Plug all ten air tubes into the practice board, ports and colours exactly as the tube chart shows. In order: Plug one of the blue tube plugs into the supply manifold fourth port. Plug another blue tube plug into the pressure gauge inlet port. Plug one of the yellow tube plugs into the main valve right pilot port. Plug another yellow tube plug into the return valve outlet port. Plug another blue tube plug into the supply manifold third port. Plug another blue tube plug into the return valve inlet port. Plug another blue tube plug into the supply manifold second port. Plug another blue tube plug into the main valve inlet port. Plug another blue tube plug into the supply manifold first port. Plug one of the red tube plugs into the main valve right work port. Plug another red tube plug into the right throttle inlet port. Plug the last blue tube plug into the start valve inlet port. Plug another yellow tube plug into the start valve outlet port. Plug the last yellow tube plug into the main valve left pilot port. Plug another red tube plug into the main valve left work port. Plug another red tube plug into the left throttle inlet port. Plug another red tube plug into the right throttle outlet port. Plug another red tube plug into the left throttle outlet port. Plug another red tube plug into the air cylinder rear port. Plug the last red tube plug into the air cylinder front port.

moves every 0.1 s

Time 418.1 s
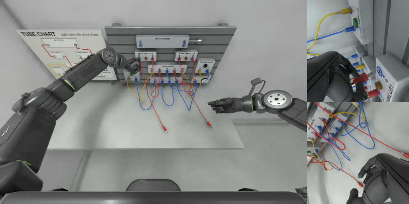C551 R562598326401511499508581558014t514521591i514558592m505537562r492534556l482533550e631560243 L485593394585500553500400500002t515471590i515452591m505462553r491464547l481465542e417571302 E500552

hold
hold
hold
hold
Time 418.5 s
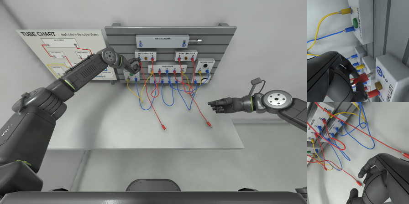C551 R562598326401511499508581558014t514521591i514558592m505537562r492534556l482533550e631560243 L485593394585500553501400500002t515471590i515452591m505462553r491464547l481465542e417571301 E500552

hold
hold
L499499499499500500500
hold
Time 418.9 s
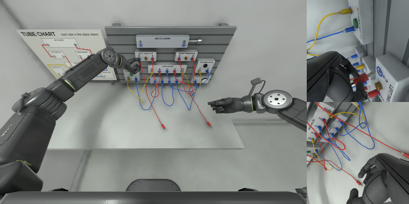C551 R562598326401511499508581558014t514521591i514558592m505537562r492534556l482533550e631560243 L485593394585501553501400500002t515471590i515452591m505462553r491464547l481465542e417571301 E500552

hold
hold
hold
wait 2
L500499502
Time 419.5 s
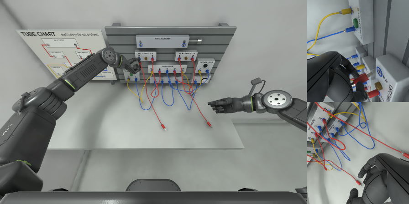C551 R562598326401511499508581558014t514521591i514558592m505537562r492534556l482533550e631560243 L485593394585501553501400501002t515471590i515452591m505462553r491464547l481465542e417571302 E500552

L500498504
L500498506
L499498505
hold
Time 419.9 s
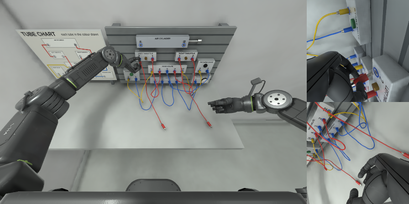C551 R562598326401511499508581558014t514521591i514558592m505537562r492534556l482533550e631560243 L485593396585501553501400501002t515471590i515452591m505462553r491464547l481465542e419571303 E500552

hold
hold
L499499499
hold
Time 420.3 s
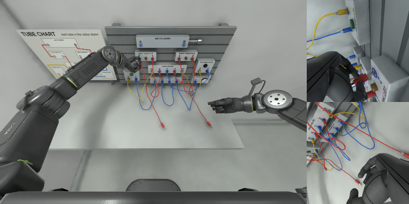C551 R562598326401511499508581558014t514521591i514558592m505537562r492534556l482533550e631560243 L485593396585501553501400501002t515471590i515452591m505462553r491464547l481465542e419571303 E500552

hold
hold
L499499499
hold
hold
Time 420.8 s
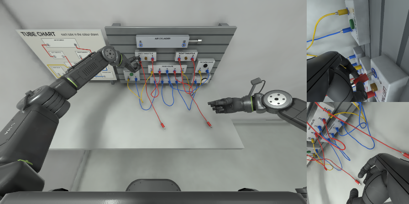C551 R562598326401511499508581558014t514521591i514558592m505537562r492534556l482533550e631560243 L485593397585501553501400501002t515471590i515452591m505462553r491464547l481465542e419571303 E500552

hold
L500499500
L499499501
L499499503
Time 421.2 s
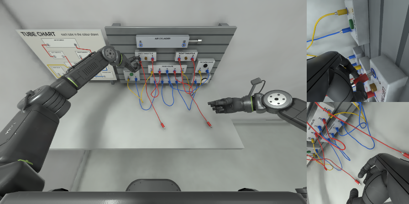C551 R562598326401511499508581558014t514521591i514558592m505537562r492534556l482533550e631560243 L485593397585501553501400501002t515471590i515452591m505462553r491464547l481465542e420571303 E500552

L499499503
L498499503
L497499501
L495500501
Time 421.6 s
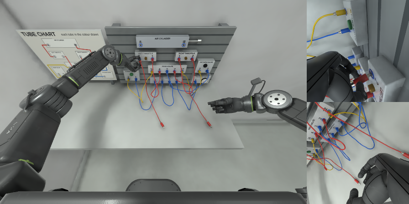C551 R561598326401511499508581558014t514521591i514558592m505537562r492534556l482533550e631560244 L485593398585501553501400501002t515471590i515452591m505462553r491464547l481465542e421571304 E500552

L494500501
L493500500t501487494i503513492
hold
hold
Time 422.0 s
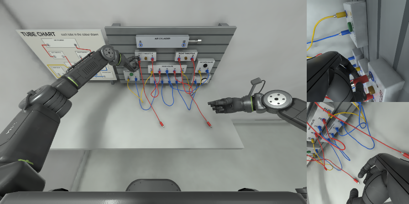C551 R561598326401511499508581558014t514521591i514558592m505537562r492534556l482533550e631561243 L483593398585501553501400501002t514471590i515452591m505462553r491464547l481465542e420571304 E500552

hold
hold
hold
hold
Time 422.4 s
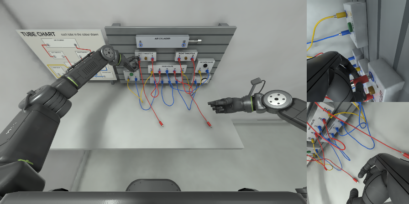C551 R561598326401511499508581558014t514521591i514558592m505537562r492534556l482533550e631560243 L483593398585501553501400501002t514471590i515452592m505462553r491464547l481465542e420571303 E500552

L498499500
L498499501t504483490i504517487
L497499503t504482489
L497498505i504518486
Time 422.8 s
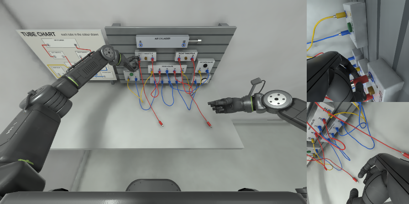C551 R561598326401511499508581558014t514521591i514558592m505537562r492534556l482533550e631560244 L483593399585501553501400501002t514471590i515452591m505462553r491464547l481465542e421571304 E500552

L497498506
L498498506
L498498507
L498498508
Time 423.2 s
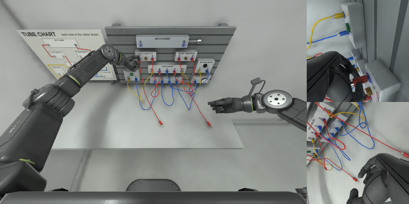C551 R561598326401511499508581558014t514521591i514558592m505537562r492534556l482533550e631561244 L483593400585501553501400501001t513471590i515451592m505462553r491464547l481465542e423570305 E500552

L498498508
L498498507
hold
hold
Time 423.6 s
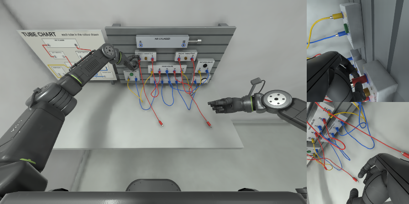C551 R561598327401511499508581558014t514521591i514558592m505537562r492534556l482533550e631561244 L483593402585501553501400501001t513471589i515451592m505462553r491464547l481465542e424570306 E500552

hold
hold
hold
L498498501
L498498498t505487494i503515490
